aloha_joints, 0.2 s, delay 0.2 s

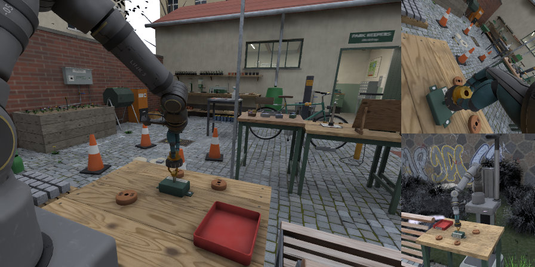R joints 153 -30 140 112 80 36 -94, 522 7 139, -1 1 -100, 91 42 -1, 24, tips 12 21 104, 18 58 105, 3 57 105. Torso joints 581. Base. Camera 0 -298 361, 90 36 -25, 38 -92 2
[2.667, -0.522, 2.441, 1.957, 1.399, 0.627, -1.636, 0.30, 0.012, 0.021, 0.104, 0.018, 0.058, 0.105, 0.003, 0.057, 0.105, 0.581, 0.000, 0.000, 0.000]

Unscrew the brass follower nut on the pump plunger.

[2.762, -0.973, 2.219, 1.414, 1.336, 1.552, -2.271, 0.11, 0.014, 0.038, 0.099, 0.017, 0.048, 0.102, 0.004, 0.054, 0.104, 0.581, 0.000, 0.000, 0.000]
